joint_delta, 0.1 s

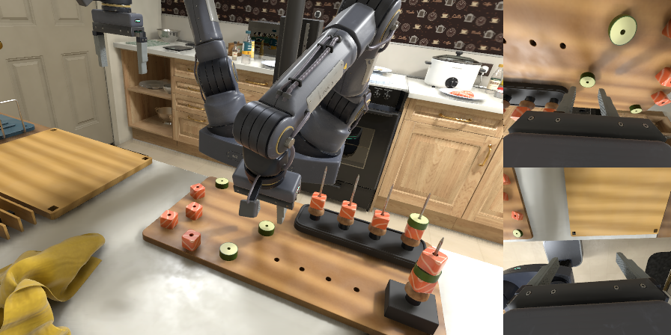R joints -18 -7 -23 103 -23 83 -2, 331 -339 261, 0 0 -100, 0 -100 0, 110. L joints -13 53 -4 73 -12 82 15, 486 120 62, -40 2 -92, -6 -100 0, 42. Torso joints 521. Base. Camera 976 228 421, -85 -26 -46, -34 94 9

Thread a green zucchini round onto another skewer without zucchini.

L503506499502499491499500
